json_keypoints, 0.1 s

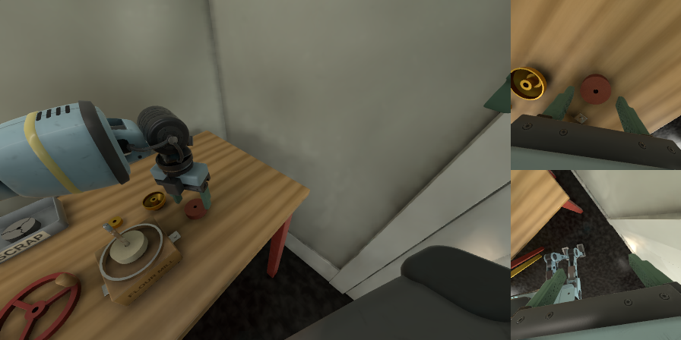R 299 -399 344, 0 0 -100, 0 -100 0, 110. L 537 28 46, -1 0 -100, -55 -84 0, 73. Base. Camera 223 -29 410, 69 -26 -68, -35 -93 0
{"right": {"points": [299.1, -399.1, 464.1, 299.1, -334.1, 344.0, 299.1, -464.1, 344.1]}, "left": {"points": [537.8, 28.1, 166.3, 511.6, -10.8, 46.4, 562.4, 67.1, 46.1]}, "base": [0.0, 0.0, 0.000]}

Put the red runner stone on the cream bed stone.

{"right": {"points": [298.9, -399.2, 464.1, 298.9, -334.2, 344.1, 298.9, -464.2, 344.1]}, "left": {"points": [537.1, 29.1, 162.8, 511.5, -10.1, 43.0, 562.2, 68.0, 42.7]}}
